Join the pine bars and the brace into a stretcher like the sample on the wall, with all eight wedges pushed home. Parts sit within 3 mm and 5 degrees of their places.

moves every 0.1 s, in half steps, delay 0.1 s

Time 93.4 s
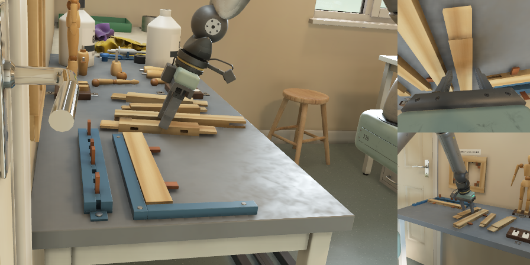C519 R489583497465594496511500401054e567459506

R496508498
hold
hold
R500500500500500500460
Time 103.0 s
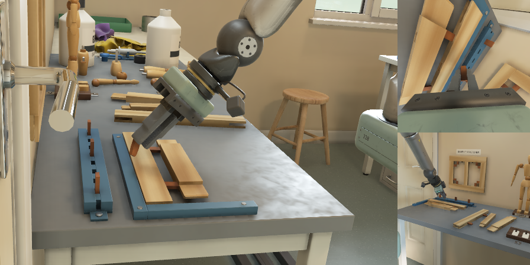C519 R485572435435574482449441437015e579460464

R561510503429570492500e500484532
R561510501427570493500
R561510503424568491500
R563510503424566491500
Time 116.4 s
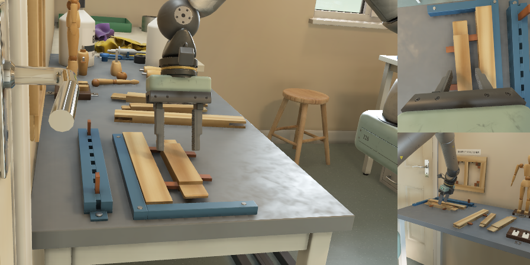C519 R500579448509594467404500474054e557470505

R505528489
R503526492
R501516494
hold
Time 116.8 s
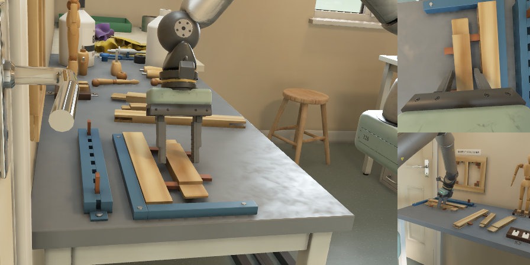C519 R501585446509594467404500474050e554472504

R500502500
R500502500500502500497
R500502500500502500496
hold
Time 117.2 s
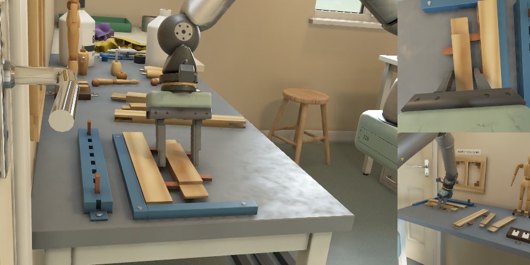C519 R501585446509594467403500474050e554473503

R500498500500498500497
hold
R500500500500500500497
hold
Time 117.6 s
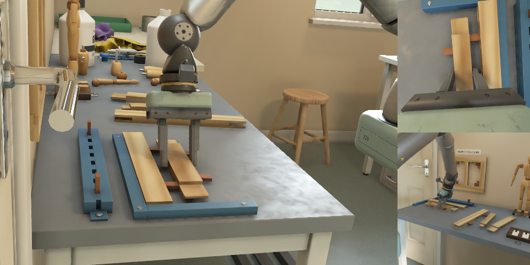C519 R501585446509594467404500474043e554473503

R500500500500500500497
hold
hold
R500500500500500500496
R500500500500500500508
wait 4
R502492502503500492490
R506482503506502481500
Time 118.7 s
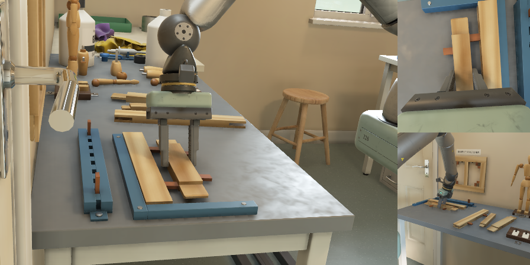C519 R501585446509594467403500474040e554473503

R511470507506506469500
R516462514507514461500
R515466528506532465500e498502514
R517476542505550475500
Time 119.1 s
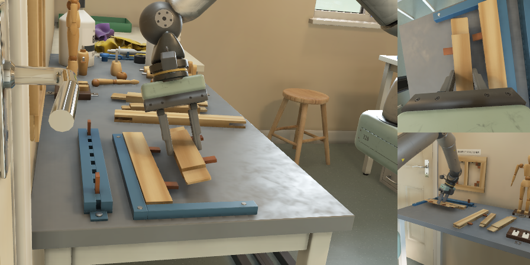C519 R504578448529591470405525483039e553475501

R519488556500564486500
R519496560500574496500
R518498564500578500500
R516498565500578500500
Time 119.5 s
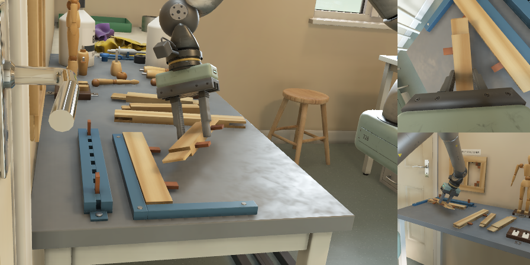C519 R508576461518589457411534532039e559467510

R516500567500578500500
R518500566500578500500e556458532
R517502562502574502500e551464524
R515504557506566503500
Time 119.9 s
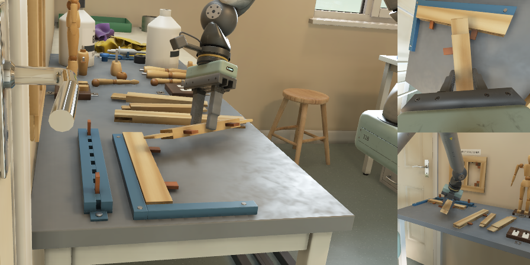C519 R511576475491588454445534576039e572456517

R511512541515550506500
R509520527525534509500
R506526513533518510500
R500526504536506512500
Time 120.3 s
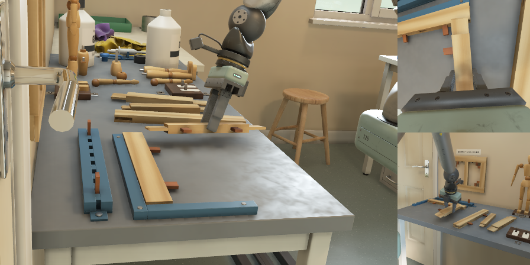C519 R514579483474592470472523593039e579451514

R498520498527500509500
R498510498519498506500
R500504500
hold
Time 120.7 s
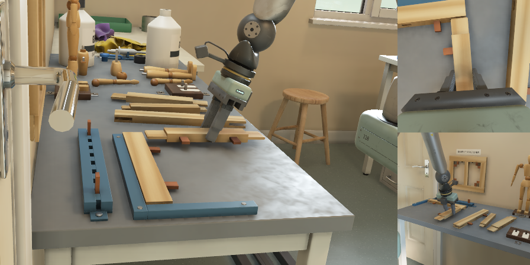C519 R514583484467594490474501597039e579450497

R500500500
hold
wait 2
R500504500
R498506498
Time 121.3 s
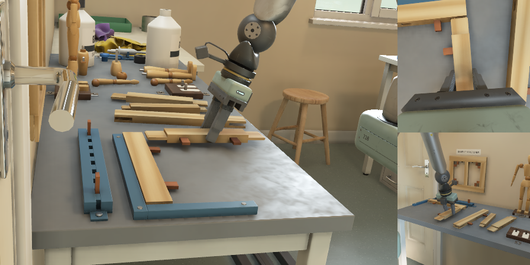C519 R514584484467594491474500596039e579450495

R496508498
R494508497
R485506496
R477502493
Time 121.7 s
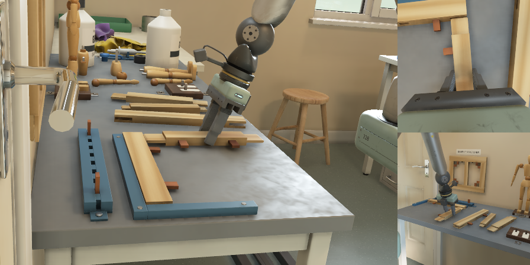C519 R513585483467594491474500596039e577452496

R471500491
R467500492
R467500490
R471500491
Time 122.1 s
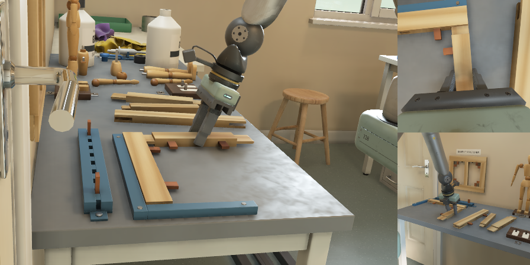C519 R507586482467594491474500596039e574454492

R481500496
R490500497
hold
R494500497500500502500
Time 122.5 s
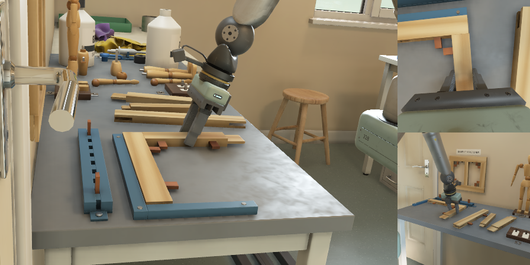C519 R503586481467594491474500597039e572455490

hold
hold
R494500497500500500513
hold
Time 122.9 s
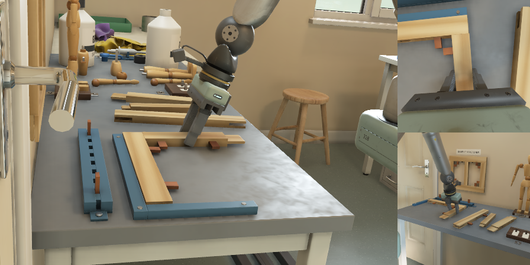C519 R503586481467594491474500597039e573455490

hold
hold
R500496500
R500490500
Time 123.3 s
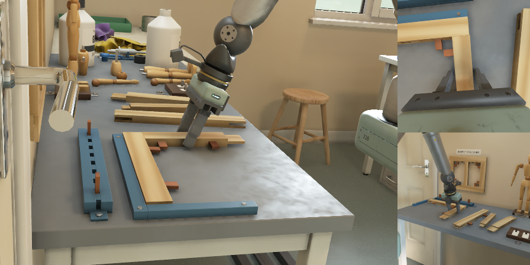C519 R502586480467594491474500597052e572456489

R500478502
R500464502500498502500e525482505
R501460512504488502500
R501464528510472503500
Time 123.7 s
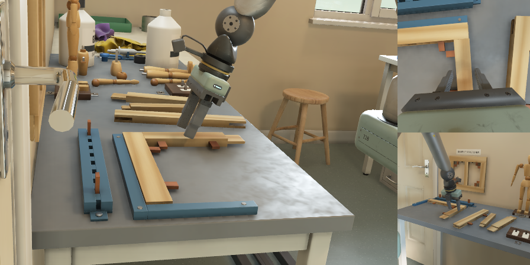C519 R502581480466594491473500596052e576453489

R499474546519452504503
R500486566527430507500
R501494578533418508500
R502496584535412508500
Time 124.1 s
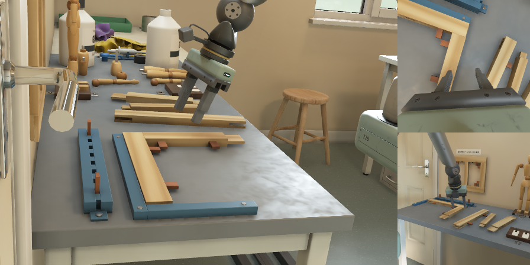C519 R502575493466594492435483574055e579450497

R502496584535410506500
R500498587535410506500
R500498585535410506500
R500498585537410506500e511506577
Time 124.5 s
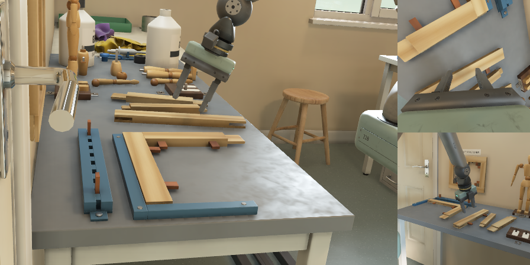C519 R503574512466594494406466510055e580449513

R502498584537410506500
R502498586535412506500
R500498585535412504500
R500498587537410504500
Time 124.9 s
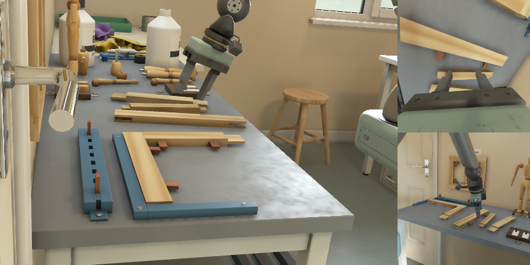C519 R503574530465594496426470440055e584451530

R502500584537412504500
R501500580537416504500
R496508569530428502500
R492520549522446501500
